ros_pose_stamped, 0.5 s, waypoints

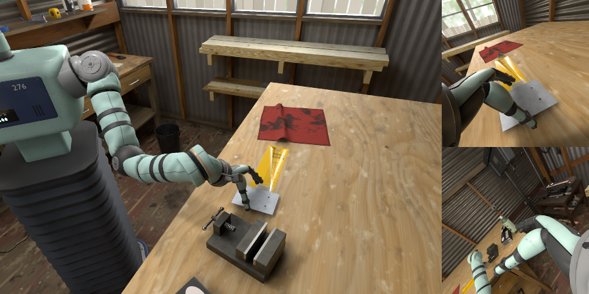R 393 -73 1393, 8 99 -13, 98 -10 -19, 81, tips 13 -10 103, 18 89 104, 3 90 105. L 487 550 1126, 34 37 -87, 71 -71 -3, 81, tips 13 10 103, 18 -89 104, 3 -89 105. Camera 926 305 1643, -76 28 -59, 37 93 -3
right_pose: {position: {x: 0.3934, y: -0.0734, z: 1.3934}, orientation: {x: -0.599, y: -0.457, z: -0.438, w: 0.491}}
right_gripper: {position: 0.0806}
right_thumb: {thumb_x: 0.0126, thumb_y: -0.0103, thumb_z: 0.1033}
right_index: {index_x: 0.0178, index_y: 0.0890, index_z: 0.1043}
right_middle: {middle_x: 0.0034, middle_y: 0.0896, middle_z: 0.1053}
left_pose: {position: {x: 0.4867, y: 0.5499, z: 1.1263}, orientation: {x: -0.893, y: -0.367, z: -0.234, w: 0.112}}
left_gripper: {position: 0.0806}
left_thumb: {thumb_x: 0.0127, thumb_y: 0.0103, thumb_z: 0.1033}
left_index: {index_x: 0.0178, index_y: -0.0890, index_z: 0.1043}
left_middle: {middle_x: 0.0034, middle_y: -0.0895, middle_z: 0.1053}

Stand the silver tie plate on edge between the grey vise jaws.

right_pose: {position: {x: 0.3933, y: -0.0734, z: 1.3934}, orientation: {x: -0.599, y: -0.457, z: -0.438, w: 0.491}}
left_pose: {position: {x: 0.4880, y: 0.5523, z: 1.1152}, orientation: {x: -0.893, y: -0.367, z: -0.234, w: 0.112}}
left_thumb: {thumb_x: 0.0127, thumb_y: 0.0102, thumb_z: 0.1033}
